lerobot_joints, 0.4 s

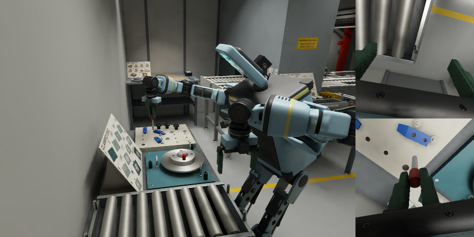R joints 121 60 -80 86 92 -106 -13, 523 -424 179, -1 -1 -100, -64 77 -1, 17. L joints 151 55 -112 113 -68 91 -50, 438 279 199, 0 0 -100, -97 23 0, 110. Torso joints 430. Base. Camera 886 806 622, -37 -86 -34, -92 40 -1
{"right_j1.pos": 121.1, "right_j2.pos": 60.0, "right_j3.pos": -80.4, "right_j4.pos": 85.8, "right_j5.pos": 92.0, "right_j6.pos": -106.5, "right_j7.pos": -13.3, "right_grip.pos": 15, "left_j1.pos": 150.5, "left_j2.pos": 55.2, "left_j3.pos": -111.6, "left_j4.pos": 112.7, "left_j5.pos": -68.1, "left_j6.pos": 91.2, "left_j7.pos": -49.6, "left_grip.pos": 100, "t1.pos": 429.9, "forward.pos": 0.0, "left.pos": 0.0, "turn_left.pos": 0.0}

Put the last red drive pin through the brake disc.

{"right_j1.pos": 119.7, "right_j2.pos": 55.9, "right_j3.pos": -78.3, "right_j4.pos": 99.0, "right_j5.pos": 96.0, "right_j6.pos": -106.2, "right_j7.pos": -3.3, "right_grip.pos": 6, "left_j1.pos": 150.4, "left_j2.pos": 55.2, "left_j3.pos": -111.7, "left_j4.pos": 112.7, "left_j5.pos": -68.2, "left_j6.pos": 91.0, "left_j7.pos": -49.6, "left_grip.pos": 100, "t1.pos": 430.5, "forward.pos": 0.0, "left.pos": -0.1, "turn_left.pos": 0.0}
